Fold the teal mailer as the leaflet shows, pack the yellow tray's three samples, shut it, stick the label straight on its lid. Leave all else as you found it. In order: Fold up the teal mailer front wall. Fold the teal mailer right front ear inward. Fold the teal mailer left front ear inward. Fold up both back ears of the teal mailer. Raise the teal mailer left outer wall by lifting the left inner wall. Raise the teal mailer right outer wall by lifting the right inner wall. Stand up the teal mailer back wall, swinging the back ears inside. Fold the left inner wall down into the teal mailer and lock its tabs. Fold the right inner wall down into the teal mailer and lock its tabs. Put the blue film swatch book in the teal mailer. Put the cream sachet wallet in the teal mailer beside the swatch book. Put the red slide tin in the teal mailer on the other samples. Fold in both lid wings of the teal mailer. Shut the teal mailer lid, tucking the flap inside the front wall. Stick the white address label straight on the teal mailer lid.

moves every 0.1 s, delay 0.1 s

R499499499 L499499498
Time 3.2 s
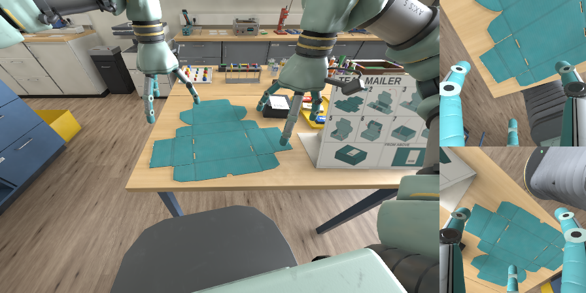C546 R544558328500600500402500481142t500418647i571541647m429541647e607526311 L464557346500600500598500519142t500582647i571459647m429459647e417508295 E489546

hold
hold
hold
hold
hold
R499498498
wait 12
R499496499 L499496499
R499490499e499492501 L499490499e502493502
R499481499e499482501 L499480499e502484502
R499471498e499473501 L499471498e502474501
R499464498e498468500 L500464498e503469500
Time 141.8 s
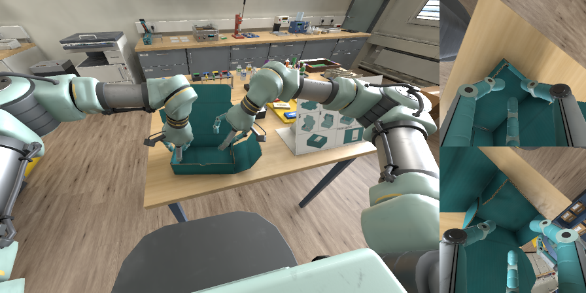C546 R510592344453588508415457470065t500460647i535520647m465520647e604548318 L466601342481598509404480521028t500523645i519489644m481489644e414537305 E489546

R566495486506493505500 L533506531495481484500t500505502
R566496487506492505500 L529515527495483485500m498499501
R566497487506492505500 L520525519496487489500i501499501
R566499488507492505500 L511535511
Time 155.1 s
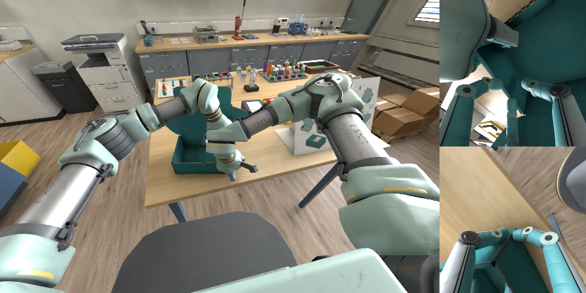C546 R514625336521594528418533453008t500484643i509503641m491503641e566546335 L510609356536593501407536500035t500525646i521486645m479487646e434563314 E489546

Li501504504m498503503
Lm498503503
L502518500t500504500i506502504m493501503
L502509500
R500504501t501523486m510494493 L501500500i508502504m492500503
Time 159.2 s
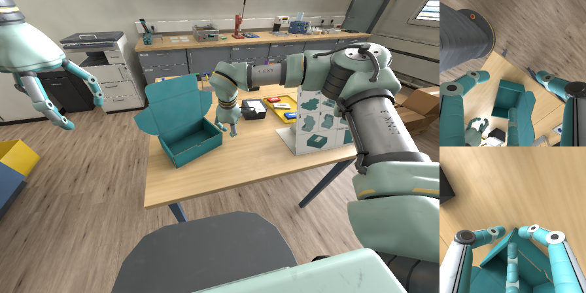C546 R517599365509597523435523427034t500474646i521512646m479512645e577530328 L419547320499600501401499512086t500551647i544475647m456475646e381510266 E489546

R555480457486492505500
R555481457486492505500
R555481458486492505500
R546484464488493504500
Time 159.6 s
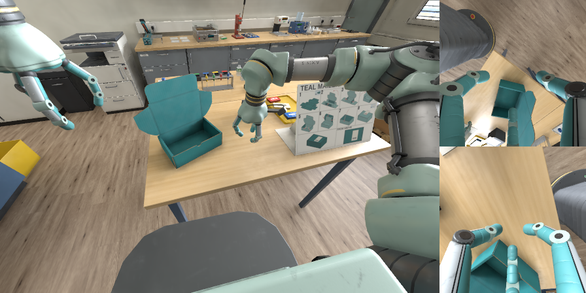C546 R533593351503600508441508419040t500472647i524514646m476514647e597529319 L419547321499600501401499512086t500551647i544475647m456475646e380511266 E489546

R530489477
hold
hold
hold
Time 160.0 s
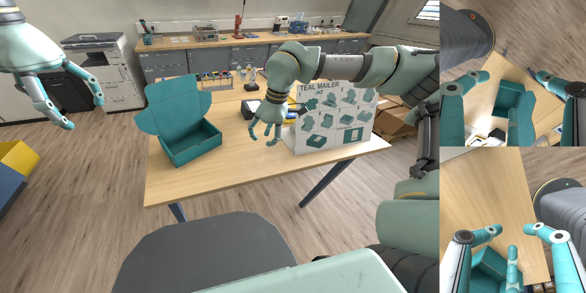C546 R541590346500600502444501417040t500472647i524514646m476514647e605529314 L419546321498600501401498512086t500551647i544475647m456475646e380511267 E489546

hold
hold
hold
R501498498 L501498497
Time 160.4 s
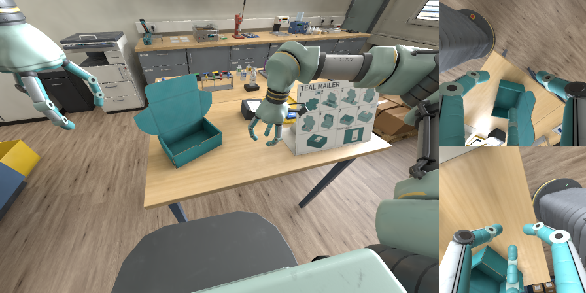C546 R541590346500600502444501417040t500472647i524514646m476514647e605529314 L419547321499600501401498512086t500551647i544475647m456475646e381511267 E489546

R502498498 L501498497
hold
hold
hold
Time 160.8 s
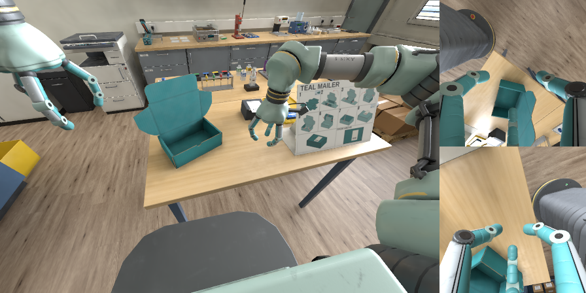C546 R541590345500600502444501417040t500472647i524514646m476514647e605529314 L420546320499600501401498512086t500551647i544475647m456475646e380510266 E489546

hold
R480502503500498500500t500505500i496498500m504498500
R459505508500496500500
R440507512500495500500t500505500i496498500m505498500e444497531
R433508514500495500500t500505500i496498500m504498500
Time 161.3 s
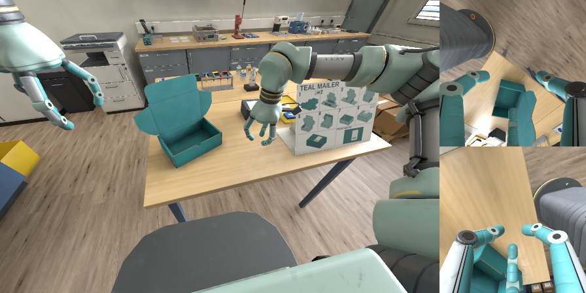C546 R532592348500600501447501415031t500477647i521512646m480512647e596528319 L420546320498600501401498512086t500551647i544475647m456475646e380510267 E489546

R431508514500495500500i496498500m504498500
R432508513500494500500t500501500i500499500m501499500
R433508513500494500500t500505498i494496497m507496497
R434509513500494501500t500501500i498499500m501499500
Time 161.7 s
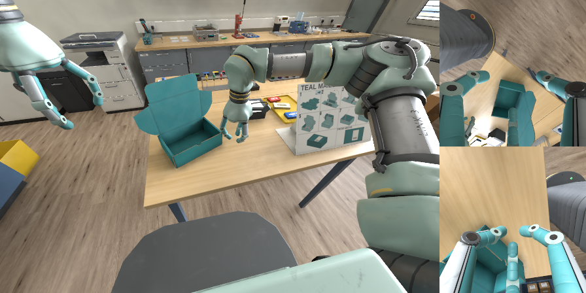C546 R511594352501600501452501412023t500481646i518510646m484510646e577528327 L420546320499600501401498512086t500551647i544475647m456475646e381510266 E489546

R433509513501494501500t500504499i496498499m504497498
R434511514501494501500t500498501i501501501m498501501
R436517513501494500500
R443524512500495500500i501501501
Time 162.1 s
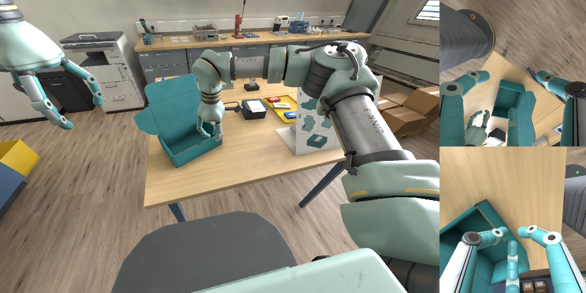C546 R490598357500600501458501409020t500482646i516509646m485509646e555531331 L420546320499600501401498512086t500551647i544475647m456475646e381510266 E489546

R460527507500496500500
R479526504
R494524501501499501500
R501523499t500504500i497498500m503498500
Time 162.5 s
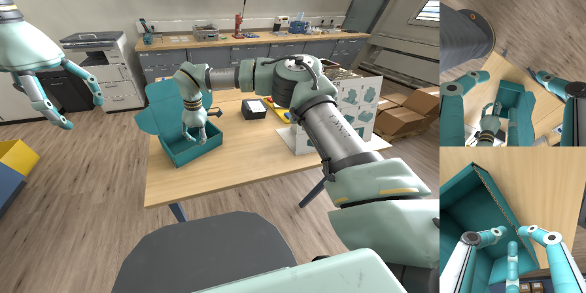C546 R479607359501600501461501408022t500481647i516510646m484509646e544537332 L420546320499600501401499511086t500551647i544475647m456475646e381510266 E489546

R503525497t500505500i496497500m504498500 L503498499
R503526497t500505500
R503520497t500505500i496497500m504498500
Rt500505500i496498500m504498500
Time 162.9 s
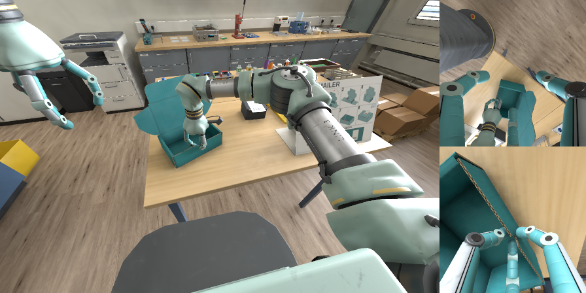C546 R479615359500600501461501408012t500487647i512507647m488507646e545543333 L420546320499600501401499512086t500551647i544475647m456475646e381510266 E489546

Rt500505500i496498500m504498500
Rt500505500i495498500m504498500
Rt500500499i500500499m504497500
Ri500500499m505497500
